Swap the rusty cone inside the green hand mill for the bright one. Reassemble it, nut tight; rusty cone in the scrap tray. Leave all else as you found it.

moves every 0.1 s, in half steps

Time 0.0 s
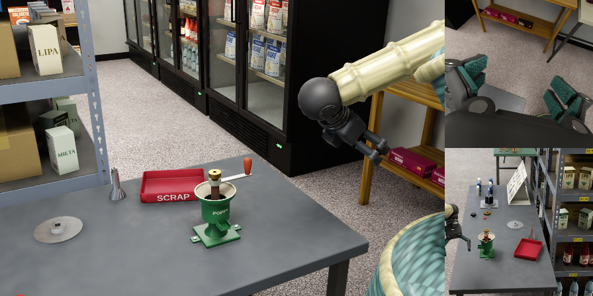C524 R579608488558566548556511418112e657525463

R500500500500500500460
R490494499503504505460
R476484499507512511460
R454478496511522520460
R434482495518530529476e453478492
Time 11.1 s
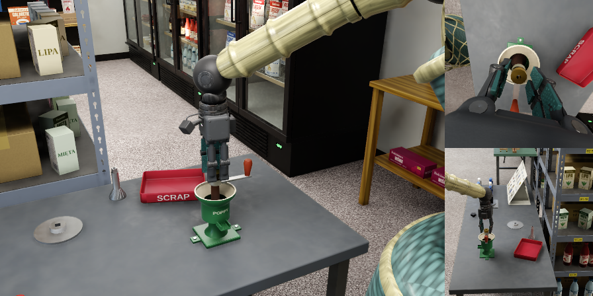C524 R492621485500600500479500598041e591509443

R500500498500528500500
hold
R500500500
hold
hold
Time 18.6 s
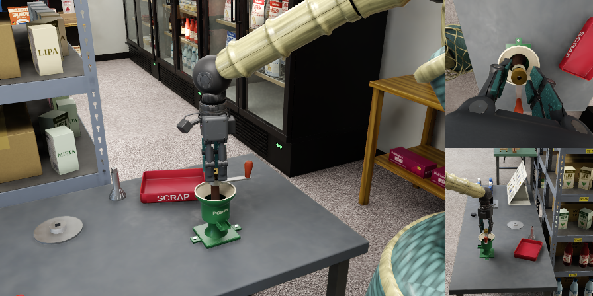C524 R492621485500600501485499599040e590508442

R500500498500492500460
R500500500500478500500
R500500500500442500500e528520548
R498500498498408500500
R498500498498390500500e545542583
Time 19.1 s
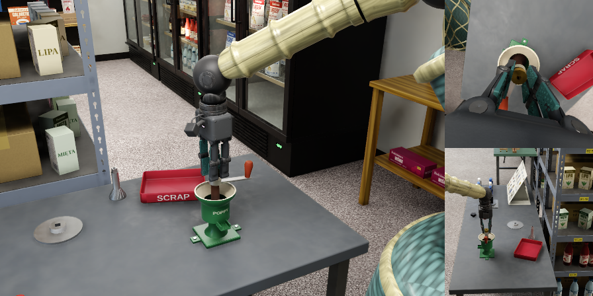C524 R492621485500600501439499579025e595511450

R498500498500386500500
R498500498498386500500e540550580
R498500498498388500500e536556580
R498500498498388500500
R498500498498388500500e525558566
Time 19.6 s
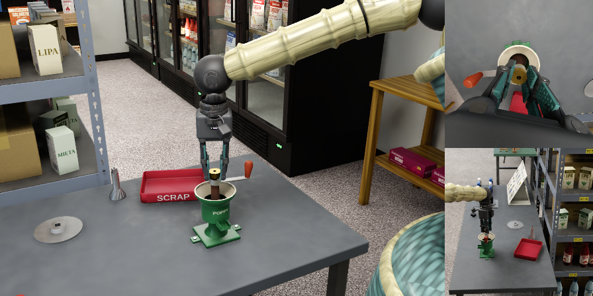C524 R492621485499600501401499487025e605524470

R498500498498386498500
R498500498498386498500e516558559
R498500498498388500500
R498500498498388500500e510554548
R498500498500388500500e508554545
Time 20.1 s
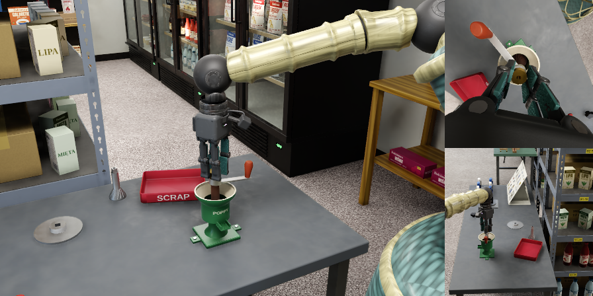C524 R492621485500600500461500408025e610538484

R498500498500388500500
R498500498500388500500e503550537
R498500498500388500500
R498500498498388500500e500548530
R498500498500388498500e498548530
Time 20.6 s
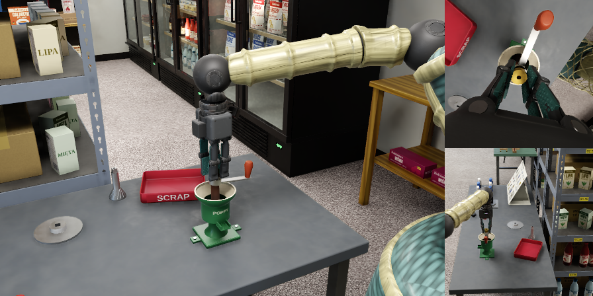C524 R492621485500600500560500420025e611551493

R498500498500390500500
R498500498498392500500e497540524
R498500498498392500500
R498500498498392500500e497538520
R498500498500394498500e495540520
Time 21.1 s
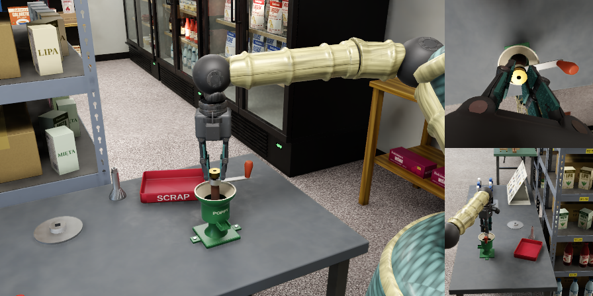C524 R492620485500600500600500507025e611561499

R498500498500394498500
R498500498500392498500e494534515
R498500498500394498500
R498500498500400498500e494532513
R498500498500410498500
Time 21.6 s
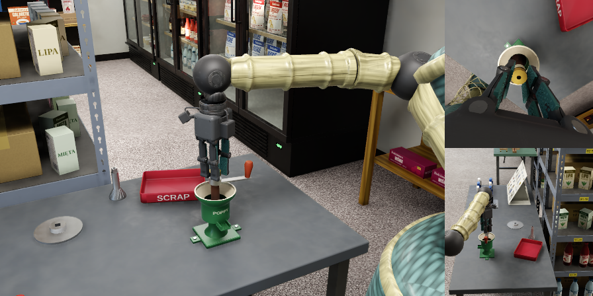C524 R492620485500600501551500586025e610570503

R498500498500436498500
R498500498500472498500
hold
hold
R498500498500508500516
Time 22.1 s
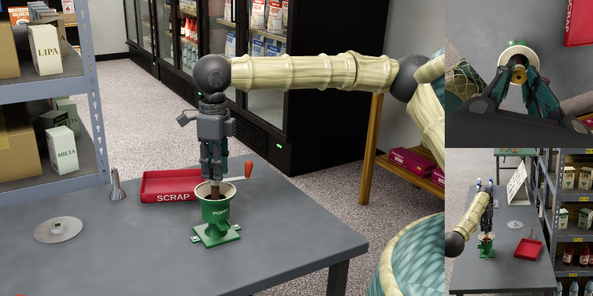C524 R492620485500600501533500594025e610572504

R498500498500522500500e498498500
R498500498500556498500
R500500500500588498500e499474490
R500498498500604500500
R500500498500606500500e504470486
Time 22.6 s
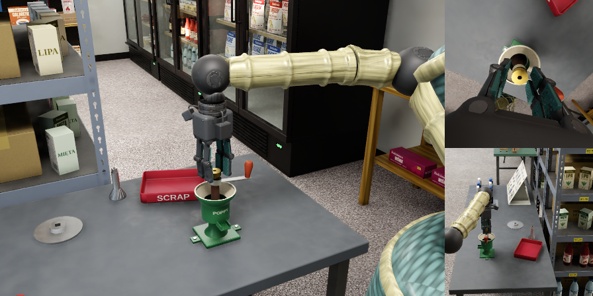C524 R492620484501600500585499552041e610567502

R500498500500606500500
R498498500500606500500e502468484
R500498498502606500500
R500500498502606500500e502466482
R500500500500606500500
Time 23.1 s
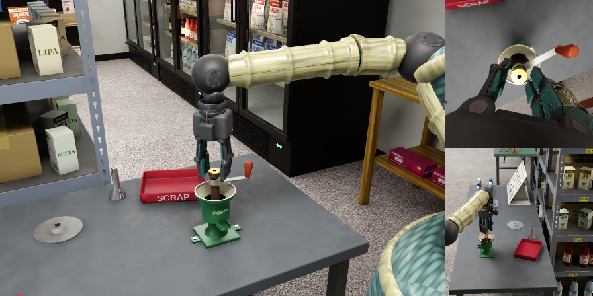C524 R492620484501600500591499458041e610558497

R500500500500608500500e503466480
R500498500500608500500
R500498498500610500500e501460476
R498498498500612500500
R498500498500612500500e498456469
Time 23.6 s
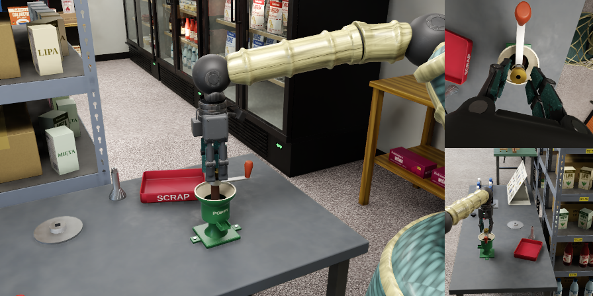C524 R492621484500600499511499401041e610547491

R500498500502612500500
R500498500502610500500e497454465
R500498500500610500500
R500500500500612500500e492452458
R500498500502612500500
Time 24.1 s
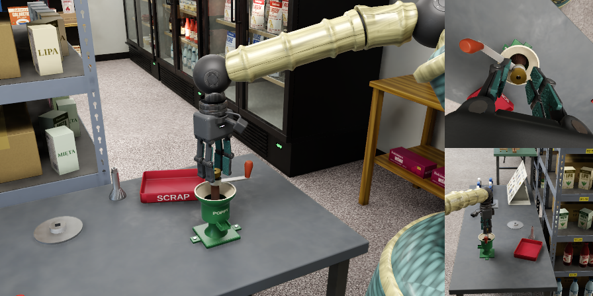C524 R492621485500600500420499440041e608535481

R500498498502612500500e487450450
R498498498500612500500
R500500500500612500500e478450442
R500498500500612500500
R500498498502612500500e471450433
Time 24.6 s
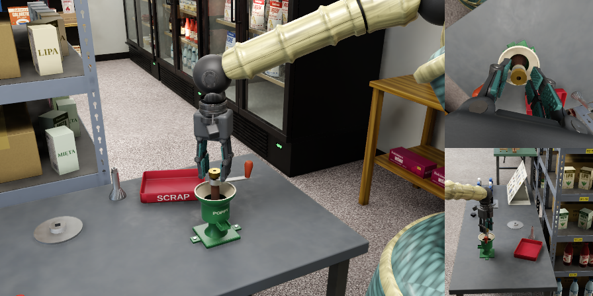C524 R492620484500600500408500539041e603521465

R498498500502610500500
R498500500500610500500e462456426
R500500500500604500500
R500500498502594500500e465468433
R500498498502568500500
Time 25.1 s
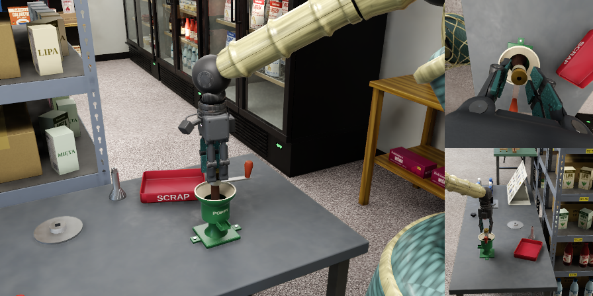C524 R492620484500600501478499597041e592510447

R500498500500530500500
R500500502500506500500
hold
R500500498
hold
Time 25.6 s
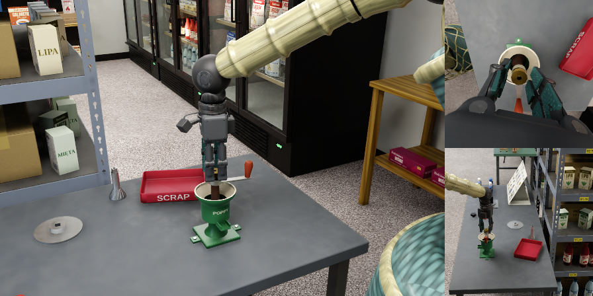C524 R492620484500600501485499599041e591509444

hold
hold
R500500498
hold
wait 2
R500498500500492500460
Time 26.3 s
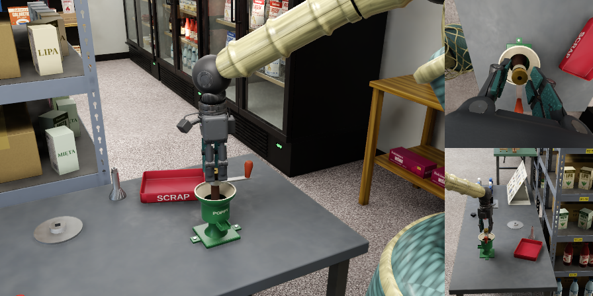C524 R492620484500600501484499599041e591509444

R500498500500478500500
R500500500500444500500e526518544
R499500496498410500500
R501500496498392500500e544542581
R499500496498386500500
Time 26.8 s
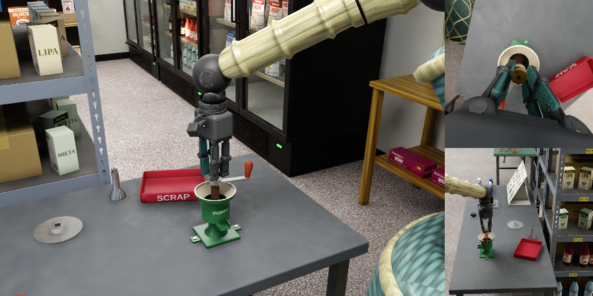C524 R492620485500600501432499573025e598514456

R498500498498386500500e540552580
R498500498498386500500
R498498498498388500500e531558571
R498498498498388500500
R498498498498386500500e520558561
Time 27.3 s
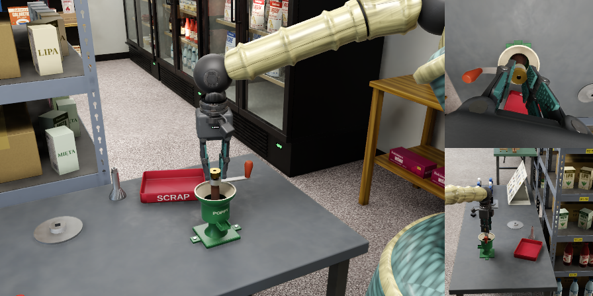C524 R492620485499600501403499477025e607528474

R498498498498386500500
R498498498498388498500e511556552
R498498498498388498500
R498498498498388500500e508552544
R498498498500388500500e507552541
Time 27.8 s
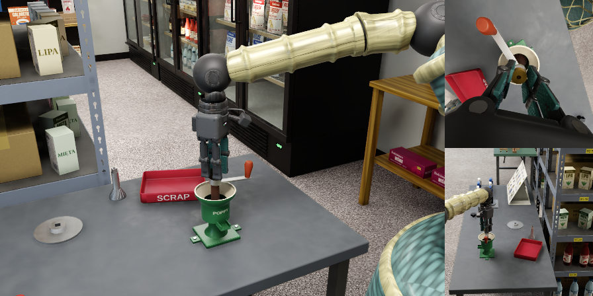C524 R492620485500600500471500404024e610542487

R498498498498388500500
R498498498498388500500e502546533
R498498498500388500500e502548531
R498496498498388500500
R498496498498390500500e499542524
